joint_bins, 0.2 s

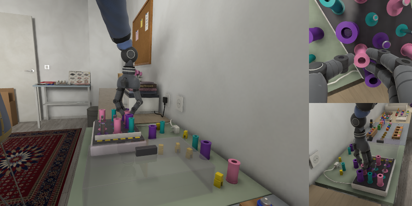R joints 124 17 -115 108 -66 27 31, 686 22 111, -2 1 -100, -86 51 2, 19, tips 0 -22 176, 15 20 178, -15 19 178. Torso joints 503. Base. Camera 556 -750 301, 32 93 -18, 95 -32 4

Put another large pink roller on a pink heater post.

128 128 128 128 128 127 128 7 128 128 128 128 128 128 128 128 128 128 128 128 128
